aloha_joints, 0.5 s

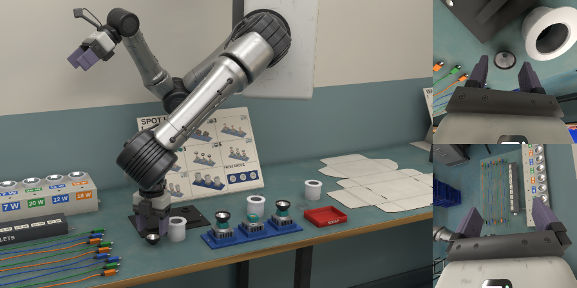R joints 45 4 -31 114 28 -94 19, 555 7 493, 63 50 -60, 56 -82 -10, 94. L joints 46 35 -100 105 43 -70 -23, 329 130 53, 0 1 -100, -96 28 1, 58. Torso joints 533. Base. Camera 28 1459 746, 9 -95 -31, -100 -10 1
[0.805, 0.603, -1.748, 1.831, 0.756, -1.219, -0.407, 0.62, 0.777, 0.066, -0.536, 1.991, 0.482, -1.634, 0.328, 1.00, 0.533, 0.000, 0.000, 0.000]

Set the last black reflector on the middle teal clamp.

[0.789, 0.592, -1.752, 1.797, 0.743, -1.196, -0.412, 0.62, 0.777, 0.067, -0.536, 1.992, 0.482, -1.634, 0.328, 1.00, 0.533, 0.000, 0.000, 0.000]
